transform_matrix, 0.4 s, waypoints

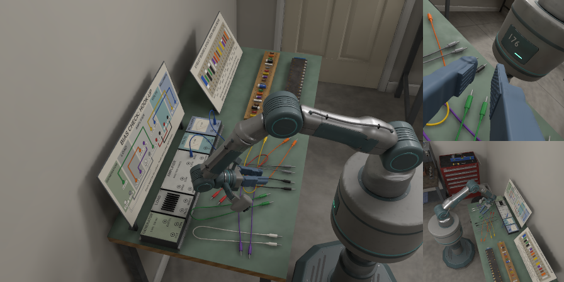R 435 85 123, -75 -53 -40, -62 77 14, 24. Base. Camera 252 994 1328, 26 -63 -73, -94 -33 -5
matrix: -0.235 -0.620 -0.749 0.435 -0.356 0.771 -0.527 0.085 0.905 0.143 -0.402 0.123; gripper: 0.024
base: 0.000 0.000 0.000

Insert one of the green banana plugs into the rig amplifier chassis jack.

matrix: -0.235 -0.620 -0.749 0.438 -0.356 0.772 -0.527 0.087 0.904 0.143 -0.402 0.074; gripper: 0.032
